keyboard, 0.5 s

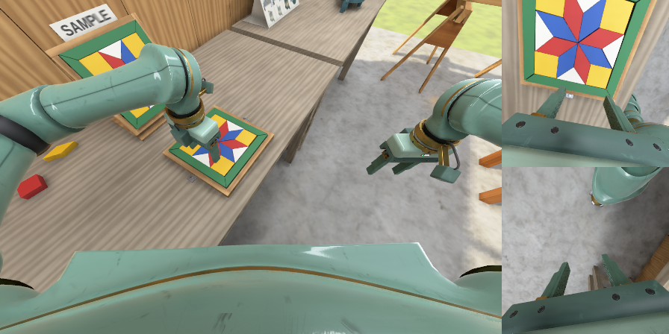R 357 394 209, 0 100 -1, -100 0 0, 60. L -125 370 253, 0 100 1, 84 0 -55, 70. Base. Camera 481, 0 88 48, 100 0 0

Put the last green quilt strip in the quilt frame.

L> a103 r29 s26
